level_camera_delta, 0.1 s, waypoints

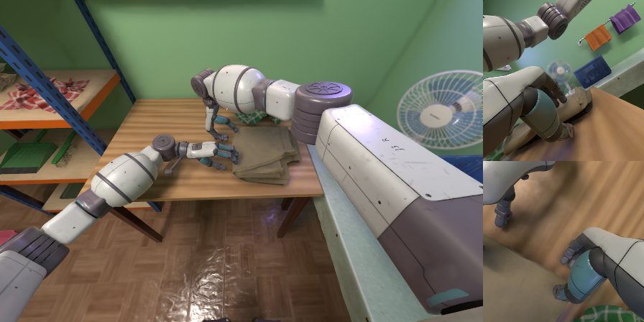R -57 565 612, 72 70 0, -70 72 0, 50, tips 21 23 153, 30 93 154, 6 93 155. L -54 566 434, 71 70 1, -70 71 0, 50, tips 21 -23 153, 30 -93 155, 6 -93 155. Base. Head 0 52. Camera 1384, 0 78 62, 100 0 0

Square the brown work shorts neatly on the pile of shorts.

R508501500500500500499t500500500i500500500m500500500 L509501500500500500501t500500500i500500500m500499500 B500500500 E496499
